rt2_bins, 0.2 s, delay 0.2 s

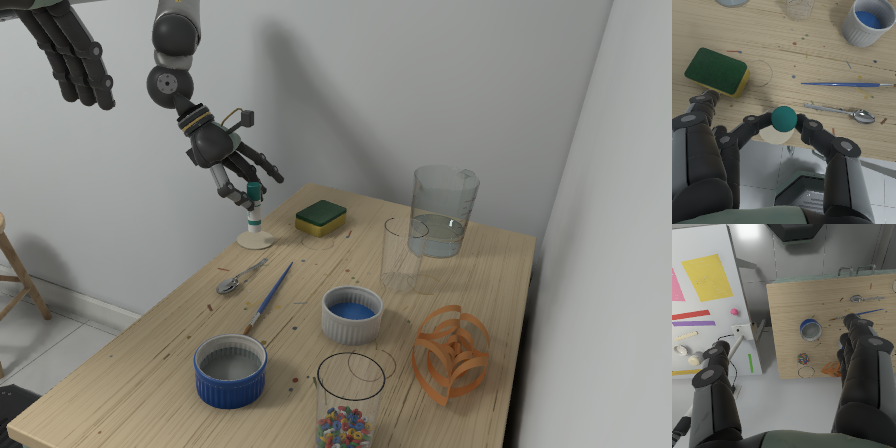R 546 -123 357, 0 0 -100, 0 100 0, 126, tips 0 -75 145, 23 74 147, 0 74 147, -23 74 147. L 537 306 93, 65 6 -76, 9 -100 -1, 19, tips 0 19 144, 23 -78 145, 0 -18 146, -23 -78 145. Camera 979 -476 514, -30 84 -46, 92 37 8

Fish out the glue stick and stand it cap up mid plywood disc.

0 128 128 128 128 128 128 0 128 128 128 128 128 128 128 128 128 128 128 128 127 132 119 128 133 129 247 128 128 128 128 128 128 128 128 128 128 128 128
